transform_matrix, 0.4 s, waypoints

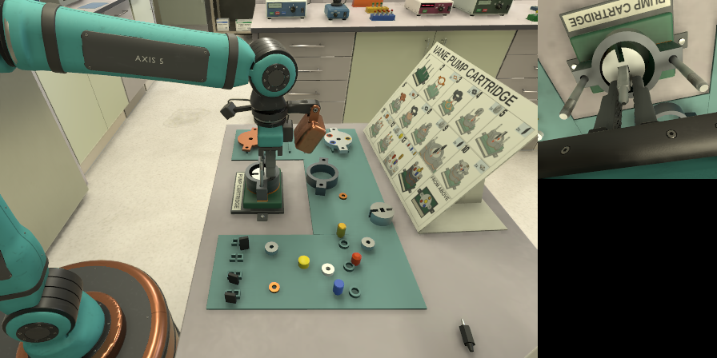R 605 157 74, 0 3 -100, 0 100 3, 14. Camera 609 -406 496, -1 78 -63, 100 0 -1
matrix: -1.000 -0.004 0.002 0.605 -0.004 0.999 0.032 0.157 -0.002 0.032 -0.999 0.074; gripper: 0.014

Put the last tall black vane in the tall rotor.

matrix: -1.000 -0.004 0.003 0.605 -0.004 0.999 0.032 0.156 -0.003 0.032 -0.999 0.088
